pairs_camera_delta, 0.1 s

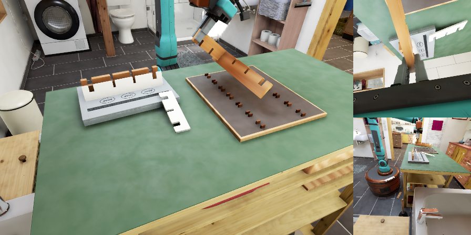R 66 -251 685, -59 74 31, 35 58 -73, 12. Base. Camera 1253, 0 -79 -62

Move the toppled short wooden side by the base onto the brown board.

position x=+9 y=+13 z=+10 rotation rx=+3.1 ry=+4.5 rz=-6.5 grip=-12 | base forward=+0 left=+0 turn_left=+0.0
